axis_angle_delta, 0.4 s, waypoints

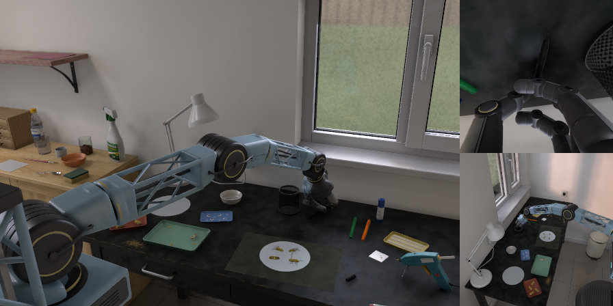R 1097 -287 33, 50 -6 -87, 23 97 6, 24, tips 0 -25 176, 30 -24 148, 0 23 178, -30 -24 148. Camera -378 -690 865, 81 45 -37, 48 -88 -3

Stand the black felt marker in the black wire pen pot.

position: -1.3 0.5 -0.5; rotation: 0.22 0.98 0.02 4.3; thumb: 0.0 0.1 -0.1; index: 0.0 -0.1 -0.4; middle: 0.0 0.0 0.0; ring: 0.0 -0.1 -0.4
